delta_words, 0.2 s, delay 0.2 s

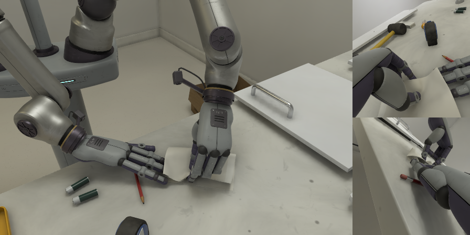R -130 530 471, 30 95 -9, 93 -31 -21, 33, tips 61 115 82, 33 158 106, 6 170 111, -22 162 105. L 20 463 432, -28 96 -6, -6 5 100, 2, tips 17 -33 136, 24 -68 138, 6 -36 98, -11 -31 88. Camera 1222, -2 60 80, 100 4 0

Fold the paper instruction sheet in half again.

R left 3 down 7 away 2 tipaway 1 tipleft 2 close 14t500500500i500499500m500494507r500500500 L near 3 tipnear 6 cw 1 tipleft 1 open 14t499512500i500494500m500500500r500500500
